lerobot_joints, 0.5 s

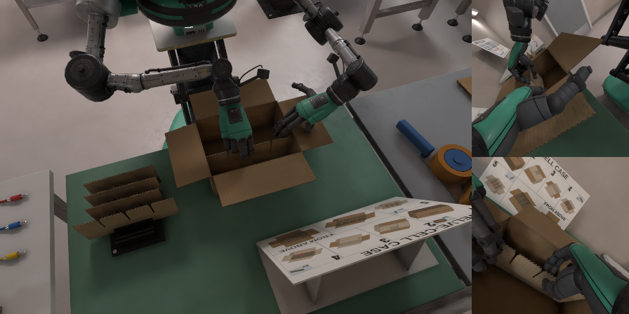R joints 76 24 -82 106 26 -86 81, 528 15 97, 15 1 -99, 99 -3 15, 15, tips 15 32 124, 24 62 125, 6 62 125, -10 40 65, -22 39 59. L joints 40 39 -20 90 89 -93 -66, 492 199 80, 0 -14 -99, 0 99 -14, 66, tips 115 -41 51, 23 -120 117, 4 -123 122, -14 -121 116, -17 -40 55. Torso joints 237. Base. Camera 965 -134 812, -50 15 -85, 30 95 -1
{"right_j1.pos": 76.1, "right_j2.pos": 24.5, "right_j3.pos": -81.5, "right_j4.pos": 106.3, "right_j5.pos": 26.1, "right_j6.pos": -86.4, "right_j7.pos": 80.8, "right_grip.pos": 15, "right_thumb_x.pos": 15.0, "right_thumb_y.pos": 32.1, "right_thumb_z.pos": 124.1, "right_index_x.pos": 24.3, "right_index_y.pos": 61.7, "right_index_z.pos": 125.3, "right_middle_x.pos": 5.9, "right_middle_y.pos": 61.6, "right_middle_z.pos": 125.2, "right_ring_x.pos": -9.8, "right_ring_y.pos": 40.0, "right_ring_z.pos": 65.4, "right_little_x.pos": -21.6, "right_little_y.pos": 38.9, "right_little_z.pos": 59.0, "left_j1.pos": 40.3, "left_j2.pos": 39.0, "left_j3.pos": -20.1, "left_j4.pos": 89.7, "left_j5.pos": 88.9, "left_j6.pos": -92.7, "left_j7.pos": -65.5, "left_grip.pos": 69, "left_thumb_x.pos": 115.3, "left_thumb_y.pos": -41.0, "left_thumb_z.pos": 50.5, "left_index_x.pos": 22.7, "left_index_y.pos": -120.2, "left_index_z.pos": 117.4, "left_middle_x.pos": 4.1, "left_middle_y.pos": -123.3, "left_middle_z.pos": 122.2, "left_ring_x.pos": -13.8, "left_ring_y.pos": -120.7, "left_ring_z.pos": 116.4, "left_little_x.pos": -16.9, "left_little_y.pos": -39.6, "left_little_z.pos": 54.7, "t1.pos": 237.3, "forward.pos": 0.0, "left.pos": 0.0, "turn_left.pos": 0.0}

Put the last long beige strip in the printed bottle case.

{"right_j1.pos": 81.6, "right_j2.pos": 27.8, "right_j3.pos": -76.4, "right_j4.pos": 109.5, "right_j5.pos": 33.7, "right_j6.pos": -89.9, "right_j7.pos": 76.5, "right_grip.pos": 15, "right_thumb_x.pos": 14.9, "right_thumb_y.pos": 32.2, "right_thumb_z.pos": 124.0, "right_index_x.pos": 24.5, "right_index_y.pos": 61.0, "right_index_z.pos": 125.3, "right_middle_x.pos": 5.9, "right_middle_y.pos": 61.2, "right_middle_z.pos": 125.2, "right_ring_x.pos": -9.8, "right_ring_y.pos": 40.0, "right_ring_z.pos": 66.2, "right_little_x.pos": -21.5, "right_little_y.pos": 39.0, "right_little_z.pos": 60.0, "left_j1.pos": 40.4, "left_j2.pos": 38.9, "left_j3.pos": -20.2, "left_j4.pos": 89.8, "left_j5.pos": 88.9, "left_j6.pos": -92.7, "left_j7.pos": -65.4, "left_grip.pos": 69, "left_thumb_x.pos": 115.4, "left_thumb_y.pos": -40.9, "left_thumb_z.pos": 50.5, "left_index_x.pos": 22.4, "left_index_y.pos": -120.4, "left_index_z.pos": 117.2, "left_middle_x.pos": 4.2, "left_middle_y.pos": -123.5, "left_middle_z.pos": 122.1, "left_ring_x.pos": -13.9, "left_ring_y.pos": -120.7, "left_ring_z.pos": 116.3, "left_little_x.pos": -16.8, "left_little_y.pos": -39.3, "left_little_z.pos": 55.0, "t1.pos": 236.8, "forward.pos": 0.0, "left.pos": 0.1, "turn_left.pos": 0.0}
